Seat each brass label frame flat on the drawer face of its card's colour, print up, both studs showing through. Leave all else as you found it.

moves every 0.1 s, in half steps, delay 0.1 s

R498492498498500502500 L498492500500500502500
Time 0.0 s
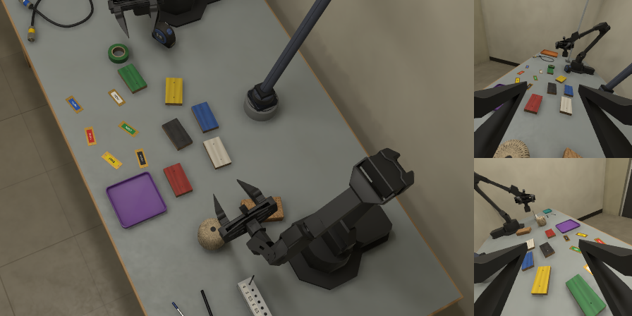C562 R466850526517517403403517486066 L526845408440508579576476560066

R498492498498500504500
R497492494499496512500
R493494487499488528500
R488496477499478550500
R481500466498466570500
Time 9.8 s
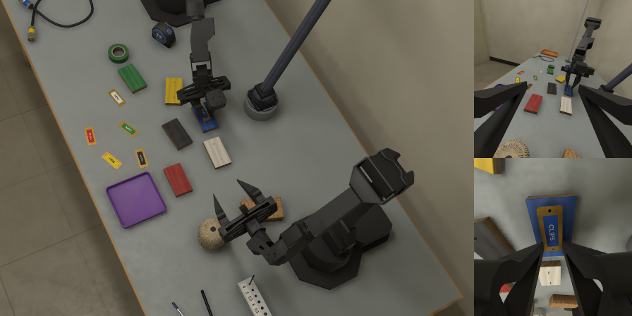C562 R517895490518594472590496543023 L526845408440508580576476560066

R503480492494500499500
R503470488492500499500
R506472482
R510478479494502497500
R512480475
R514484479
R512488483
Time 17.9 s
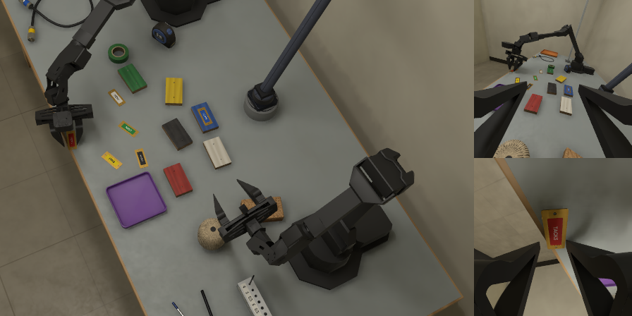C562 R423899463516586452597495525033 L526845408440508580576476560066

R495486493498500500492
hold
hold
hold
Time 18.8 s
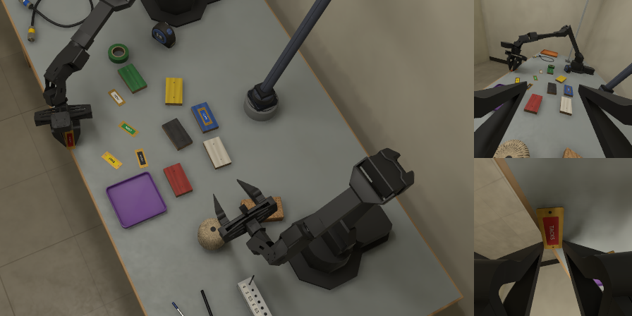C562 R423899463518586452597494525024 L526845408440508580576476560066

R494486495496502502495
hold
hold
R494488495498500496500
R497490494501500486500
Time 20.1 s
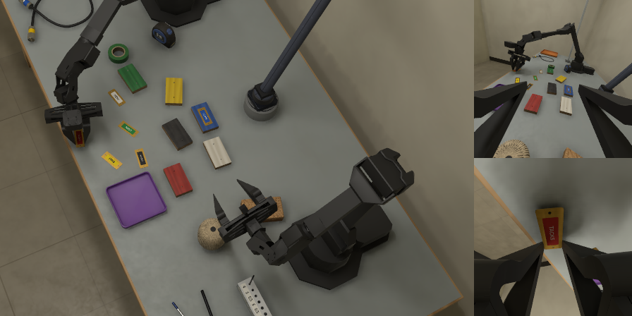C562 R432896464516587453597496525023 L526845408440508580576476560066

R596416459489490505500
R607418450488488505500
R616428444489488505500
R620442445492488503500
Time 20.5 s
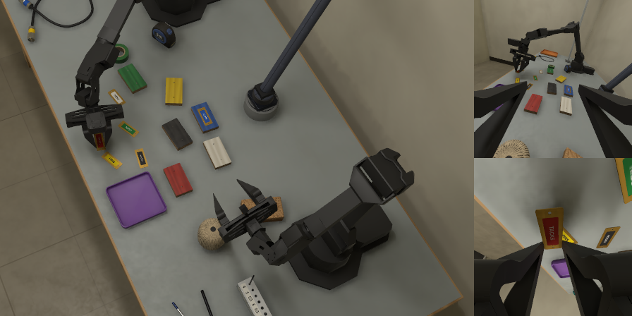C562 R447890458518587454595496530023 L526845408440508580576476560066

R622450445492488503500
R623458447492486501500
R619466449494486501500
R615476448496488502500
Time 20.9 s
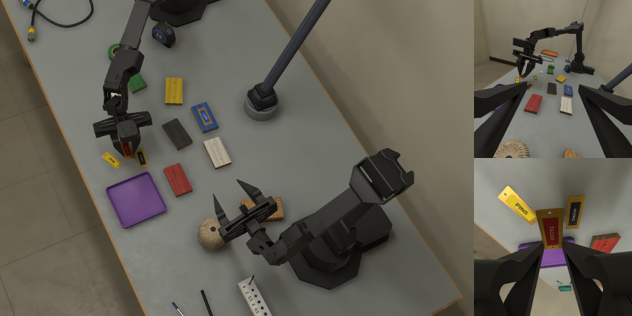C562 R467886451521586454593497537023 L526845408440508580576476560066

R609484452496490502500
R603486453496490502500
R592488456496490502500
R582490459496490500500
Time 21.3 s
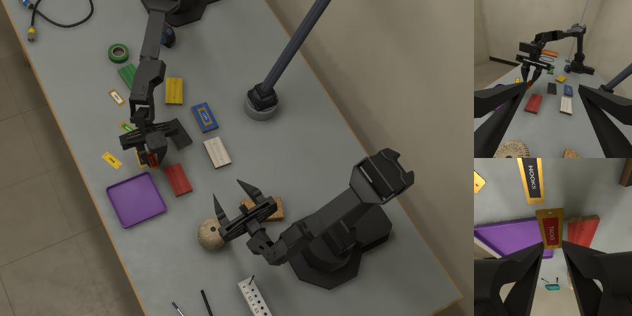C562 R485887444524586455591497542023 L526845408440508580576476560066

R570490464494492499500
R559492467494494499500
R549492470494496499500
R539496473494496501500
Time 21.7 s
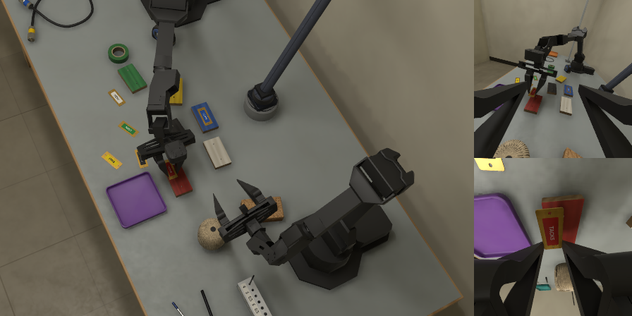C562 R496889439526586456589497546023 L526845408440508580576476560066

R526498478 L498494498
R515498485
R505492488
R501486490494500499500
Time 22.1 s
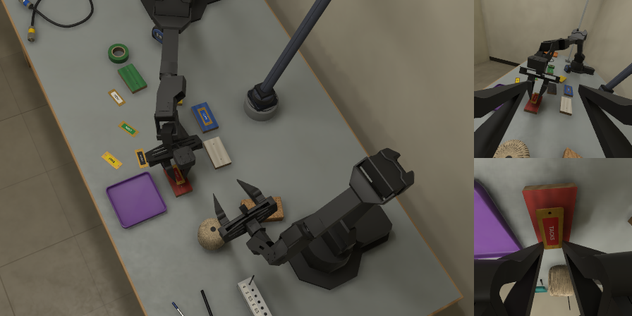C562 R500892437526586457588497547023 L526845408440508580576476560066

hold
hold
hold
R503480490
R507478487
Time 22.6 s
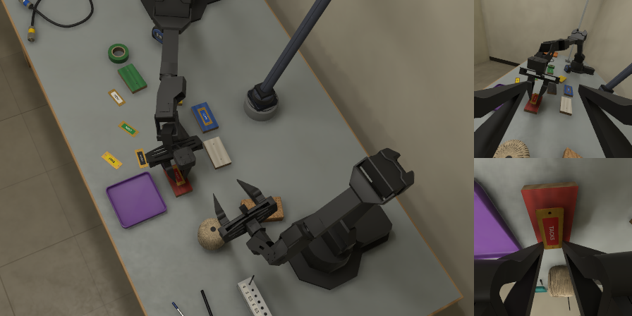C562 R500892437526586457588497547023 L526845408440508580576476560066

hold
R509478487
R509478489496498500500
hold
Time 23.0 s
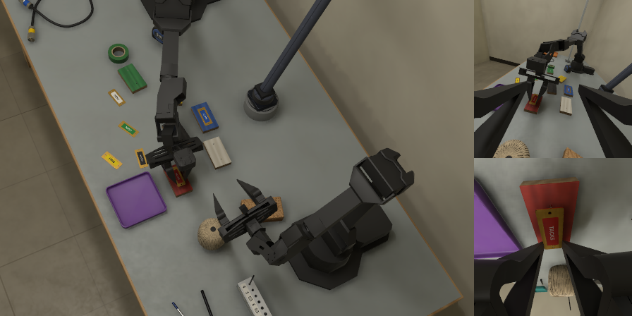C562 R501892436526586456588497547023 L526845408440508580576476560066

hold
hold
R503484492
R501490492
R501494494496500500500
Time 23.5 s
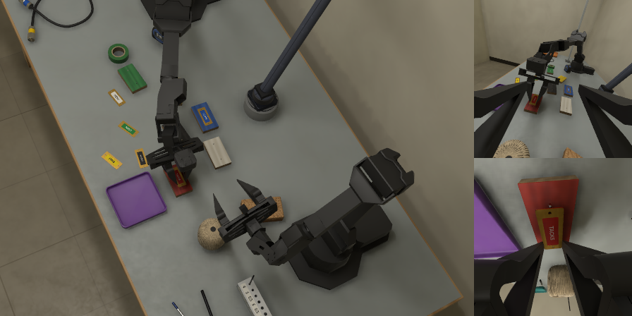C562 R501892436527586457588497547023 L526845408440508580576476560066

R501496494
R500498496498500500500
R500502498
R500500496
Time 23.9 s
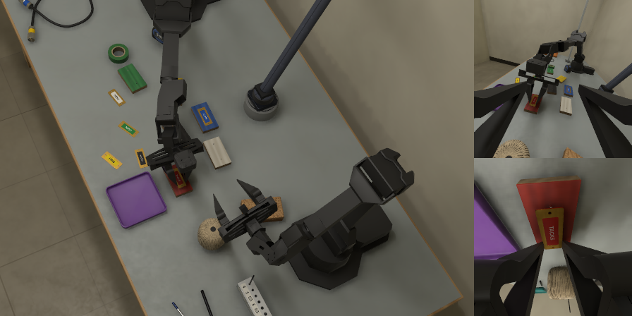C562 R501894436526586457588497547023 L526845408440508580576476560066

R500494496498500500500
hold
hold
R500486496498500500510
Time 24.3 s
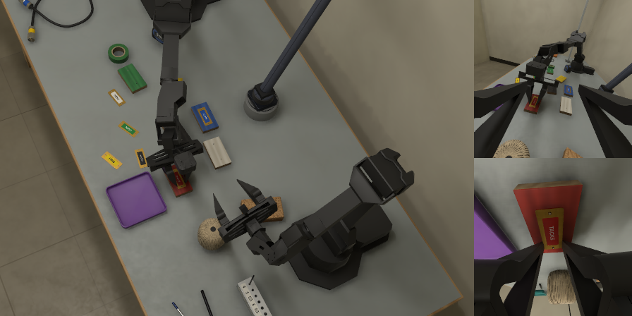C562 R501895436526587458588496547023 L526845408440508580576476560066

R500486496498500500505
hold
R499486494
R499480494496500500500
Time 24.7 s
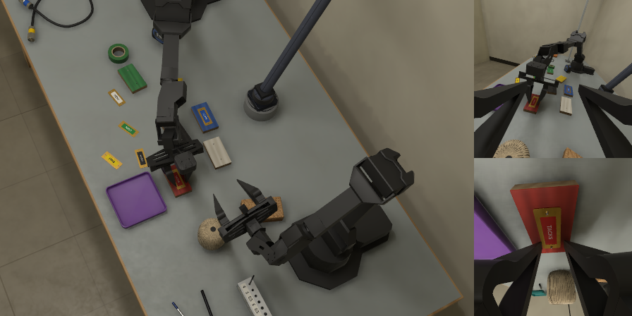C562 R501895436527587458588496548028 L526845408440508580576476560066

R497446490490500499500
R493412487484500501507
R478398494482494498500
R457392504484488499500
R428406517486482499500
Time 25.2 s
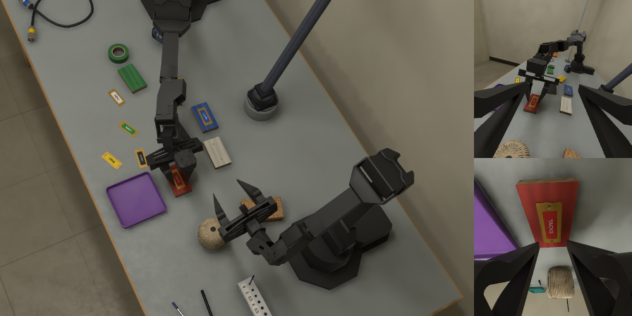C562 R501892436528586456587498550035 L526845408440508580576476560066

R403428529488480497500
R388452534490478495500
R384466534490478495500
R391466528490478495500
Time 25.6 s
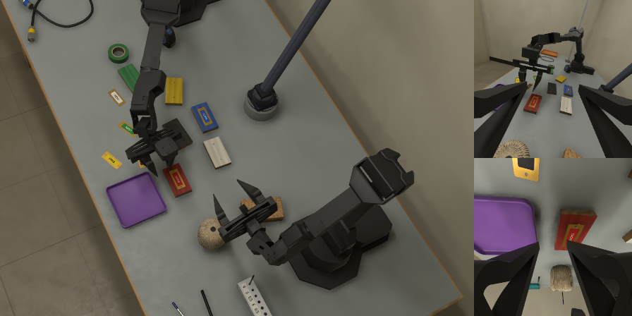C562 R486889441534585459579498561035 L526845408440508580576476560066

R399460523488478497500
R412464520488478497500
R420476517488480497500
R430492516492482497500
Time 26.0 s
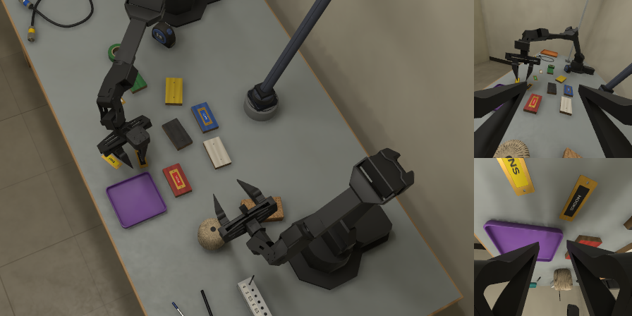C562 R470887446541583461570499571035 L526845408440508580576476560066

R438498514492484499500
R449500511494486499500
R459500506494488499500
R470502501494490499500
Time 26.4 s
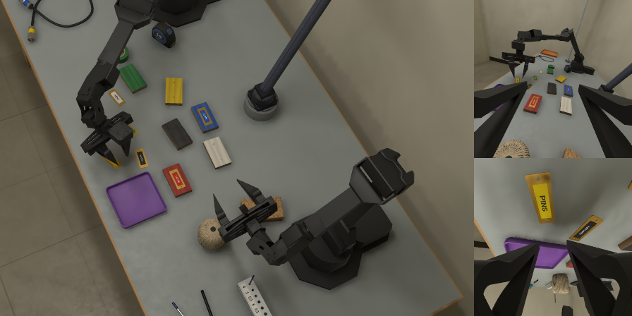C562 R460890450545582463563500578035 L526845408440508580576476560066

R480502498
R488496497494496499500
hold
hold
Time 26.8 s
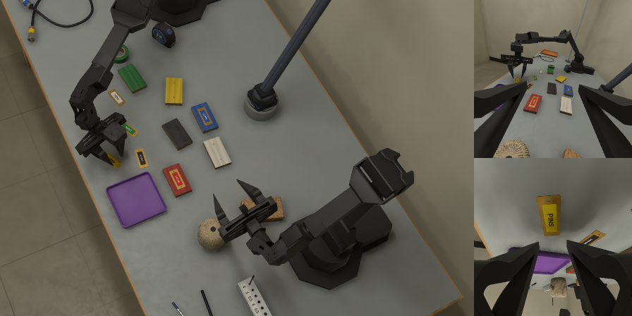C562 R457893451547581465560500580035 L526845408440508580576476560066

hold
R501494492
R505508492496500500500
R505516492
R505516492
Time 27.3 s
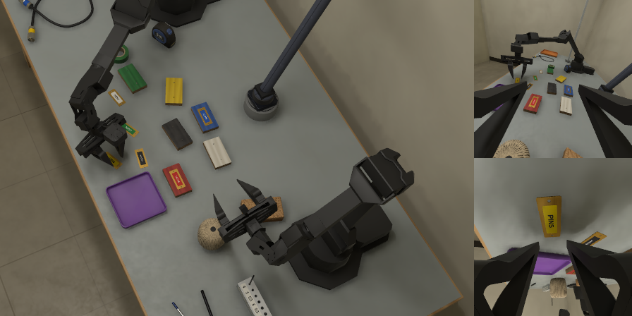C562 R457894450547581464560501580035 L526845408440508580576476560066

R505510492
R505504492
R503498494
hold
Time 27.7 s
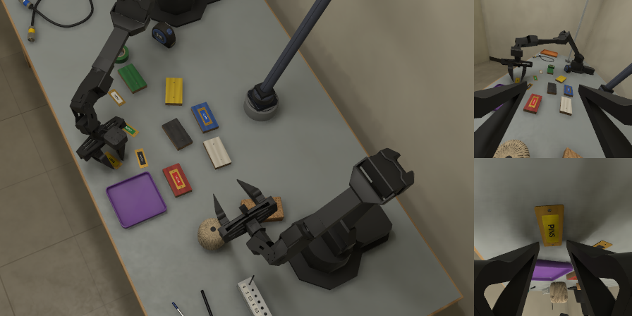C562 R457898450547581464560500580035 L526845408440508580576476560066

hold
R505498494498500500486
hold
hold
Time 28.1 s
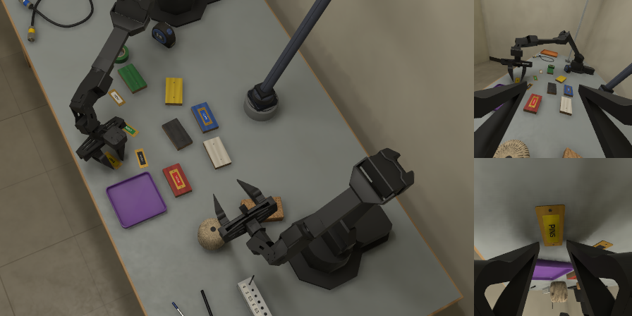C562 R457898450547580464560501580032 L526845408440508580576476560066

hold
R506498497500500502495
hold
R502496498500502502500
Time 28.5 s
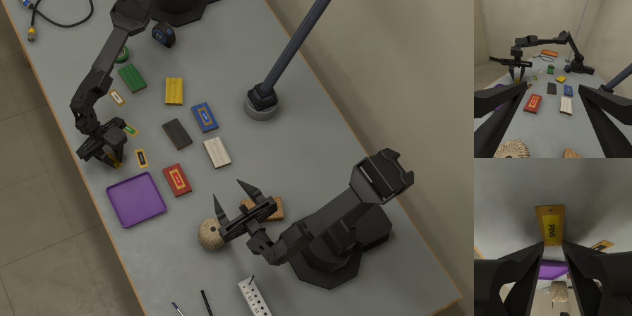C562 R457898450547580463560501580023 L526845408440508580576476560066

R488490499498508502500
R472484499498516504500
R454484500500526504500
R438484502500536504500
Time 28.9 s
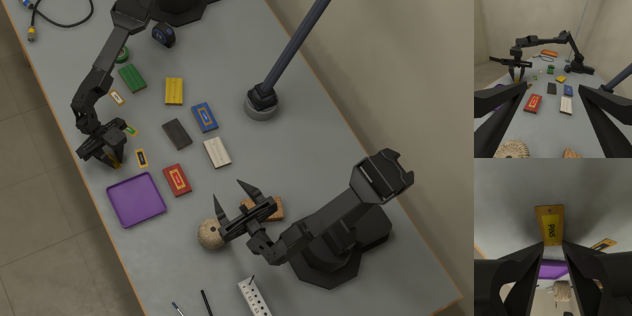C562 R457898449545580461564501577023 L526845408440508580576476560066

R427484503500540504500
R427484503500542504500
R431482504500540504500
R436482502500540502500
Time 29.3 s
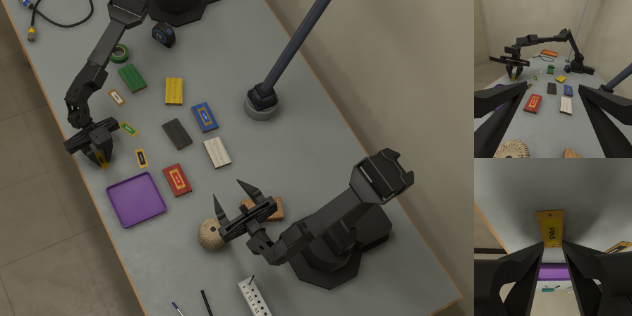C562 R447898450536581454580499560023 L526845408440508580576476560066

R435484504500540502500
R433488506500540502500
R431492508500542502500
R433494508500540502500
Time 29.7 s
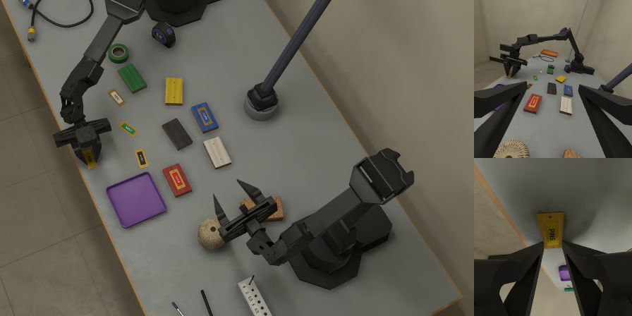C562 R438898450525582448591498541023 L526845408440508580576476560066

R445498509502530502500
R461498506502520502510
R478494504500510498500
R484490501501504494500
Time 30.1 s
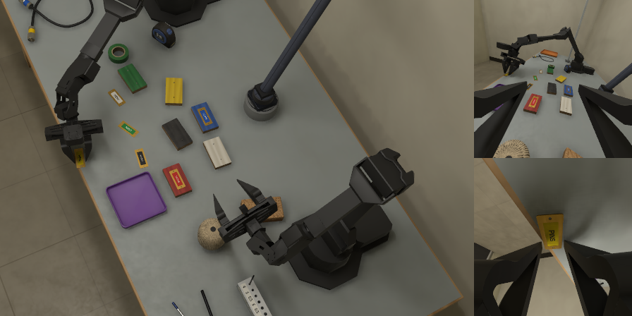C562 R431898451517582445597497526032 L526845408440508580576476560066

R486490499499500494500
hold
R486488501498500500492
hold
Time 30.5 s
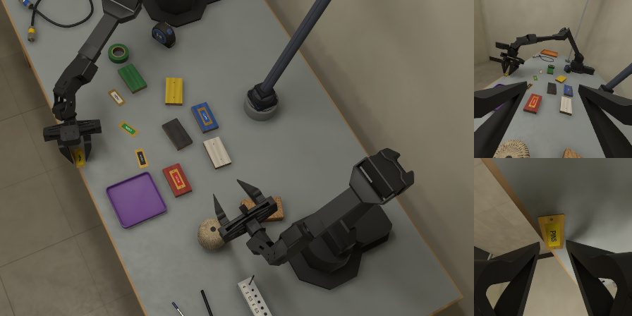C562 R431899451520582446597494525033 L526845408440508580576476560066

hold
R486490501498502502500
hold
hold
R486490501498502502495
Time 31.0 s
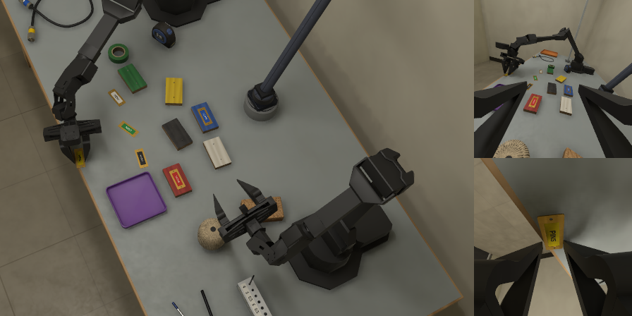C562 R431898451520582446596494526026 L526845408440508580576476560066

hold
hold
R494490497498500502494
hold
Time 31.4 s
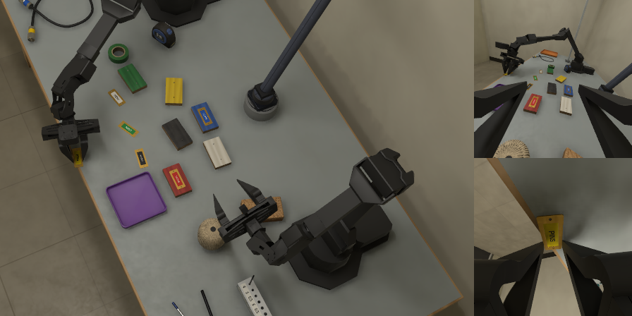C562 R429898451519582445597494525023 L526845408440508580576476560066

hold
R497490494498500496500
R499492490501500488505
R503484490501500490500
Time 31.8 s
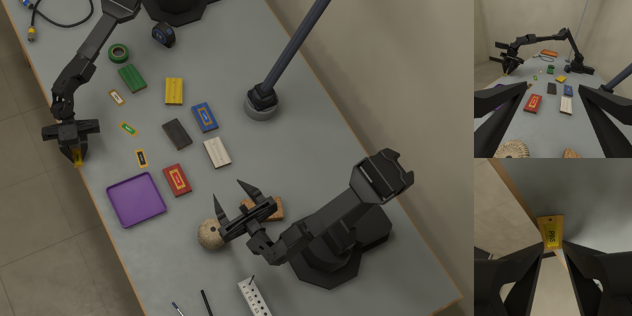C562 R429898451520581446597493525023 L526845408440508580576476560066

R509470495498500504500
R520460504493500515500
R533450513492500521500
R546436524492500517500
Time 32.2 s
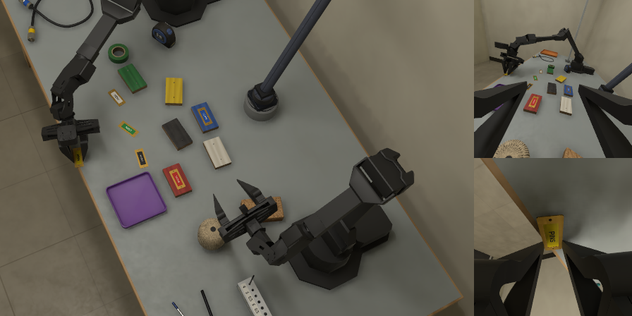C562 R430898452519582446597493524023 L526845408440508580576476560066

R570424529493502509500
R579412533491504505500
R576412549490508503500
R578422565492510501500
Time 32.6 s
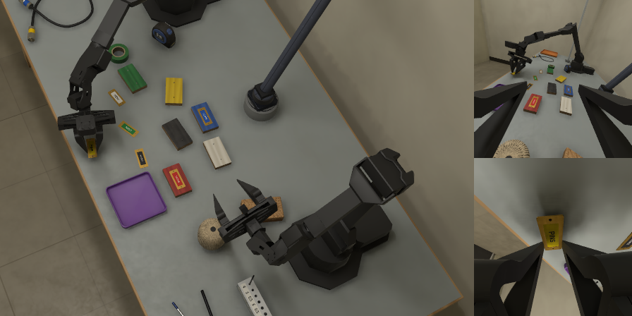C562 R440894458515583446597497523023 L526845408440508580576476560066

R583434578492510501500
R593444583492510503500
R597450583492510503500
R599458585494510503500
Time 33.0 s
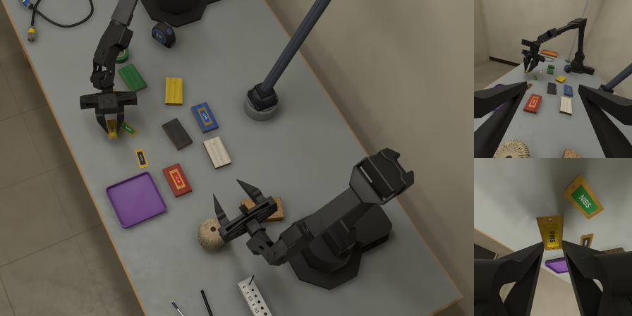C562 R454889472513583445598496517023 L526845408440508580576476560066

R596464589494510503500
R594472591494510503500
R592478591494508503500
R588482586496508504500
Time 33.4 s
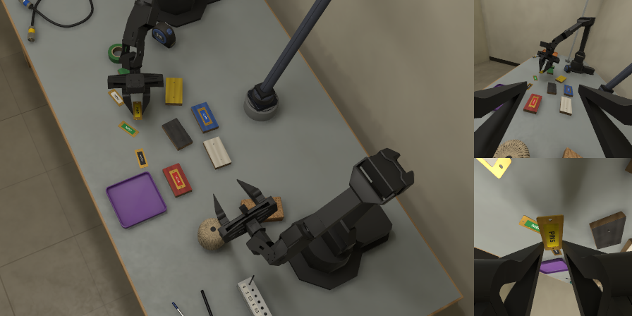C562 R470887487509583445599496511023 L526845408440508580576476560066

R579488580496506504500
R570492571496506504500
R561496562496504504500
R551496553494504503500
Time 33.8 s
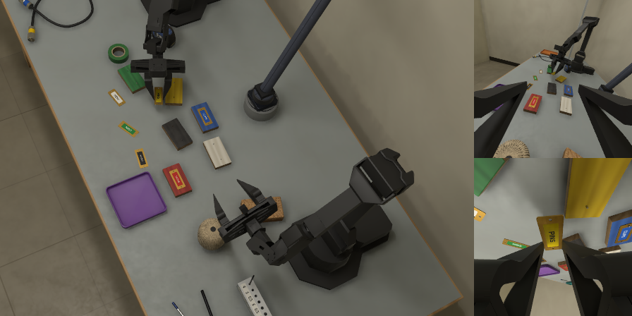C562 R483889500506584445600496506023 L526845408440508580576476560066

R546500544493502505500
R537506536495502506500
R527518529500502504500
R518522520
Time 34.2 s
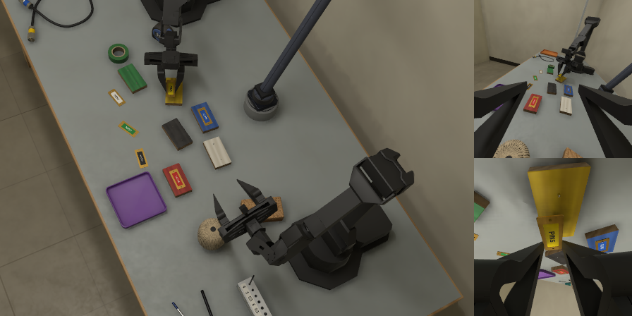C562 R490892508504584446600497502023 L526845408440508580576476560066

R509518511500498504500
R504514504502498502500
hold
hold
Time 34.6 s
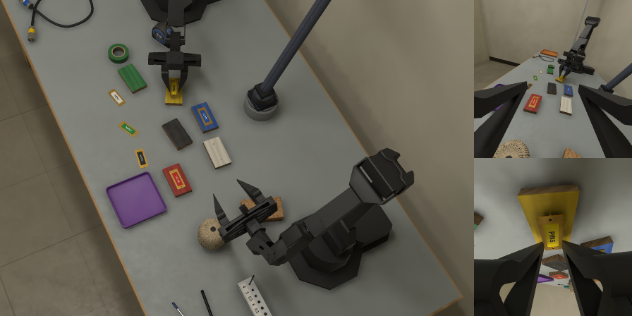C562 R492895510503585447600498502023 L526845408440508580576476560066

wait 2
R501496492498500500500
R501498490496502500500
R501498488
R501500490498502500500
